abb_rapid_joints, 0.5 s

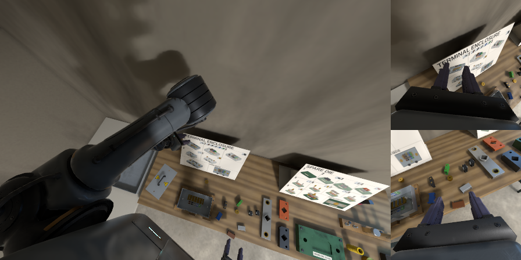R joints -40 43 -58 92 57 0 -140, 110 -291 120, 78 2 -63, 3 -100 0, 60. L joints 97 -18 147 129 74 -58 -50, 397 231 337, 61 -25 -75, -36 -93 1, 32. Torso joints 757. Base. Camera 210 35 1018, 35 24 -90, 57 -82 0
T_ROB_R: MoveAbsJ [-39.6,43.2,-57.7,92.4,57.1,0.1,-140.0], vmax, fine, tool0;
T_ROB_R: g_MoveTo 60.0;
T_ROB_L: MoveAbsJ [97.3,-18.4,146.7,128.7,73.6,-57.7,-49.8], vmax, fine, tool0;
T_ROB_L: g_MoveTo 32.0;
Set_torso [756.8];
Set_base [0.0,0.0,0.0];

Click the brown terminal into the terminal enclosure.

T_ROB_R: MoveAbsJ [-39.7,43.3,-57.8,92.4,57.1,0.2,-140.0], vmax, fine, tool0;
T_ROB_L: MoveAbsJ [97.3,-18.5,146.7,128.7,73.4,-57.8,-49.6], vmax, fine, tool0;
Set_base [1.8,-10.7,3.3];
